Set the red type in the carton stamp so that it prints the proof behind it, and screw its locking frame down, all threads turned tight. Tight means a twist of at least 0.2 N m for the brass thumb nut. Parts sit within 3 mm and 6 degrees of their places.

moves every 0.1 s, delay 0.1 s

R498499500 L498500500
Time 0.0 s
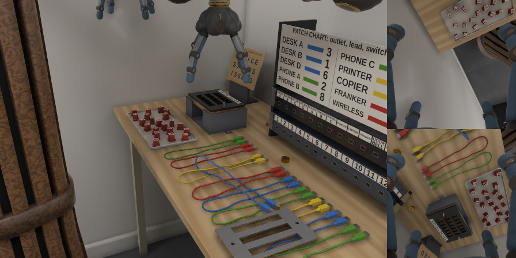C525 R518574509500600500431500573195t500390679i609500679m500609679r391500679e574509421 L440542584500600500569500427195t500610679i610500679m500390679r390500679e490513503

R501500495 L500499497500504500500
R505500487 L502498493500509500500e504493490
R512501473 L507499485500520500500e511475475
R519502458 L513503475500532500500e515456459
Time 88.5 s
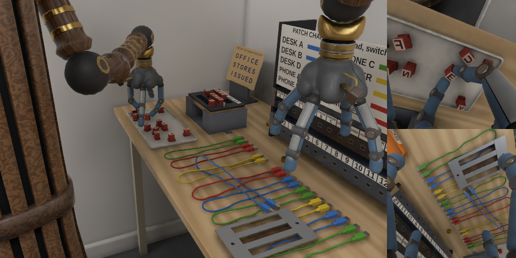C525 R565587411500600500431500573195t500390679i609500679m500609679r391500679e539470321 L455632567500600500400500502015t500517680i644500660m500483680r354500658e433565466

Li498500501r503500503
Li498500502r504500503
Lm500503499
L498495500i502500498r502500502
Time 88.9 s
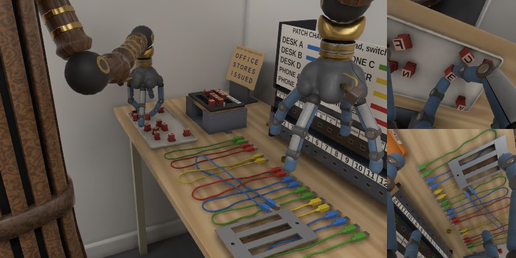C525 R565587411500600500431500573195t500390679i609500679m500609679r391500679e539470321 L455632567500600500400500502015t500518679i639500664m500483679r358500661e433565466

L498487500r504500503
L505475501500499500500
L516463502500497500500
L530460504500494500500
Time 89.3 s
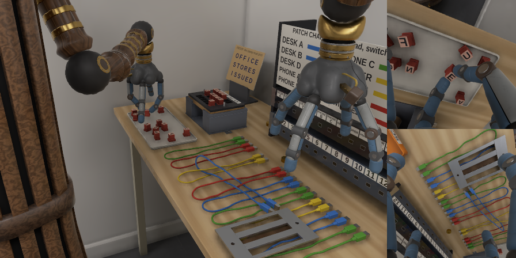C525 R565587411500600500431500573195t500390679i609500679m500609679r391500679e539470321 L457624567500600500400500501015t500517679i637500666m500483679r363500665e436564467

L543465505500491500500
L551471507500489500500e539481513
L555476508500489500500e544475511
L556480507500489500500
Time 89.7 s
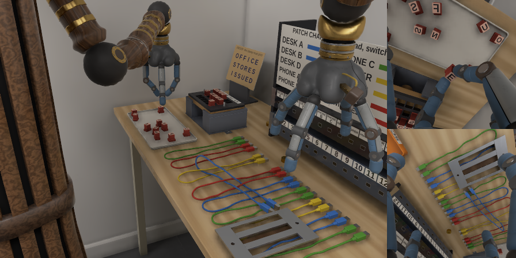C525 R565587411500600500431500573195t500390679i609500679m500609679r391500679e539471321 L474611569500600500401500489015t500517679i636500666m500483679r363500665e447559471

L557482507500488499500
L557485507501488499500
L557490507501489499500e534470511
L549499506501490499500e527474510
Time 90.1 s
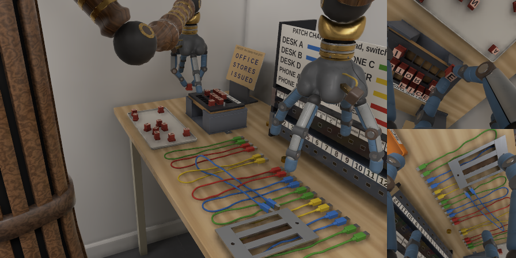C525 R565587411500600500431500573195t500390679i609500679m500609679r391500679e539470321 L499603573499600499404499471015t500517679i636500666m500483679r363500665e464547477

L534510504501492499500
L518516502501495499500
L506515500
L499510499
